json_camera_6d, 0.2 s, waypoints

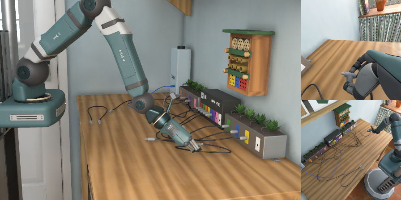R 158 159 1204, 65 53 55, 33 45 -83, 1, tips 18 36 106, 18 58 108, 7 45 63. Base. Camera 479, 2 -97 -22
{"arm": {"position": [0.158, 0.159, 1.204], "rotation": [0.687, -0.718, -0.112, 0.335, 0.449, -0.829], "gripper": 0.001, "thumb": [0.018, 0.036, 0.106], "index": [0.018, 0.058, 0.108], "middle": [0.007, 0.045, 0.063]}, "base": [0.000, 0.000, 0.000]}

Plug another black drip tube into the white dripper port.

{"arm": {"position": [0.208, 0.157, 1.226], "rotation": [0.750, -0.639, -0.170, 0.297, 0.556, -0.777], "gripper": 0.000, "thumb": [0.021, 0.061, 0.088], "index": [0.025, 0.033, 0.089], "middle": [0.007, 0.045, 0.063]}, "base": [0.000, 0.000, 0.000]}
